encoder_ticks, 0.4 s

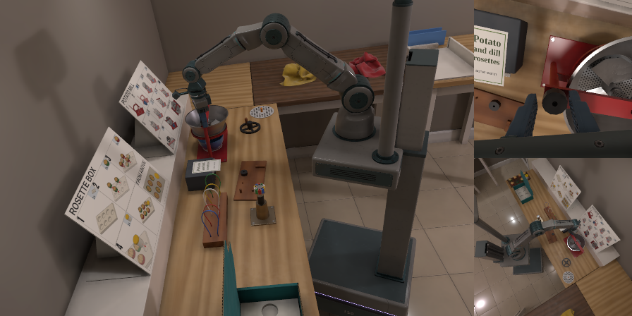R joints -20 42 -7 78 5 61 150, 642 163 205, 0 -1 -100, 67 -74 0, 39. Torso joints 595. Base. Camera -163 1330 995, 41 -71 -58, -90 -42 -13
1821,2523,1970,2930,2103,2743,3759,39,595,0,0,2048

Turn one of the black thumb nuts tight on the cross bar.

1898,2523,2095,2928,2009,2745,3241,39,595,0,0,2048
